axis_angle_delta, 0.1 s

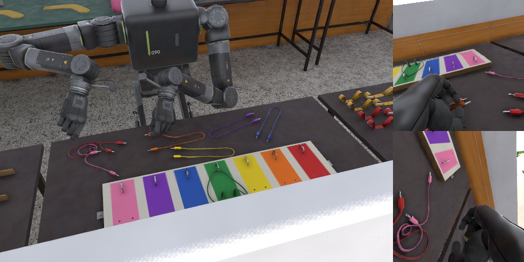R 422 -385 103, 3 -54 -84, 100 5 0, 13, tips 17 27 106, 17 67 108, 7 44 74, -10 41 66, -21 39 59. L 425 -127 40, 17 -49 -85, -98 -5 -18, 1, tips 18 -35 106, 19 -56 108, 7 -45 63, -10 -42 56, -22 -42 51. Base. Camera 1253 -177 748, -74 19 -65, 26 96 -1

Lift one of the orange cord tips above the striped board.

right position: 0.1 0.3 0.0; gripper: 1.3; thumb: 0.0 0.0 0.0; index: 0.0 0.0 0.0; middle: 0.0 0.0 0.0; ring: 0.0 0.0 0.0; little: 0.0 0.0 0.0
left position: 0.0 3.0 2.6; rotation: 0.74 0.21 -0.64 3.9; gripper: 0.1; thumb: 0.0 -0.7 -0.3; index: 0.1 0.6 -0.3; middle: 0.0 0.0 0.0; ring: 0.0 -0.1 -0.1; little: 0.0 0.0 0.0
base: 0.0 0.0 0.0
